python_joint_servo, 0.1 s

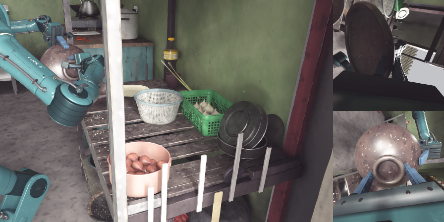R joints -5 57 -4 117 117 -45 28, 423 -198 199, 43 87 -26, 12 23 97, 84. L joints 76 11 -75 70 -46 65 19, 451 -140 273, -40 -83 -40, -17 -36 92, 18. Torso joints 212. Camera -415 -915 462, 86 33 -38, 36 -93 3
right.servo_j([-0.083, 0.998, -0.067, 2.049, 2.033, -0.777, 0.483])
right.gripper.move(0.084)
left.servo_j([1.330, 0.193, -1.313, 1.216, -0.806, 1.141, 0.337])
left.gripper.move(0.018)
torso.move(0.212)

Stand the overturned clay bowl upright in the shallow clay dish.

right.servo_j([-0.094, 0.966, -0.053, 2.041, 2.058, -0.781, 0.447])
right.gripper.move(0.074)
left.servo_j([1.317, 0.193, -1.303, 1.216, -0.793, 1.138, 0.326])
left.gripper.move(0.000)
